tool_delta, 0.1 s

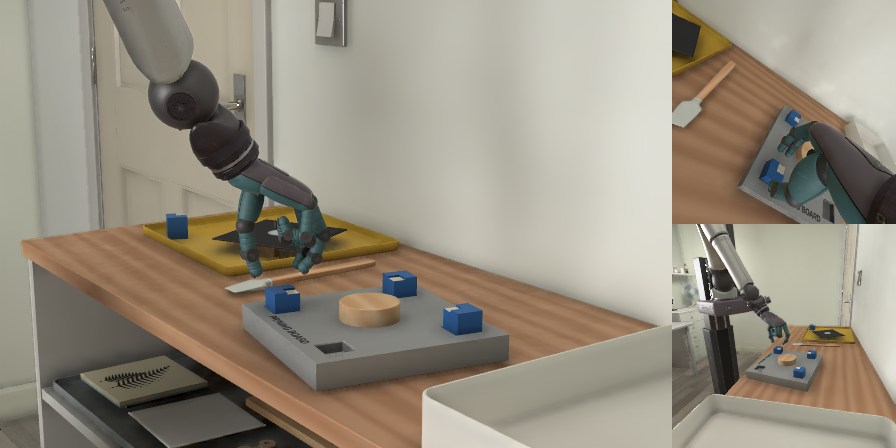R -68 333 1268, 0 100 2, 91 0 40, 41, tips 15 19 124, 24 75 125, 7 75 125, -10 41 66, -21 39 60. Base. Camera 419, 0 22 98, 100 0 0

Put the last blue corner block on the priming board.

R557501487500500503501t500500500i499500500m500500500r500500500l500500500
